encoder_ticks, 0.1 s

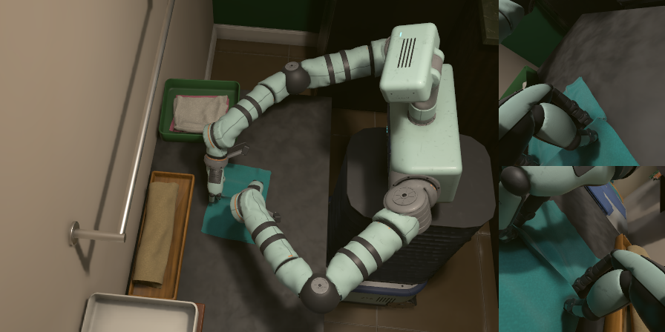R joints 90 10 -58 50 109 -71 -20, 577 144 13, 5 2 -100, 5 100 2, 6, tips 13 23 105, 18 41 105, 3 42 106. L joints 80 71 -72 109 130 -61 -31, 464 147 13, 0 1 -100, 4 100 1, 3, tips 12 -28 105, 18 -43 106, 3 -43 106. Torso joints 182. Base. Camera 445 797 1471, 3 -46 -89, -100 -9 2
3073,2165,1392,2612,3290,1239,1823,6,13,23,105,18,41,105,3,42,106,2957,2852,1225,3287,3529,1350,1696,3,12,-28,105,18,-43,106,3,-43,106,182,0,0,2048

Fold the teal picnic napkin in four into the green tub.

3071,2162,1392,2604,3289,1241,1816,0,13,32,103,18,38,104,3,40,104,2952,2850,1224,3284,3529,1351,1691,0,13,-34,104,18,-39,104,4,-41,105,182,0,0,2048
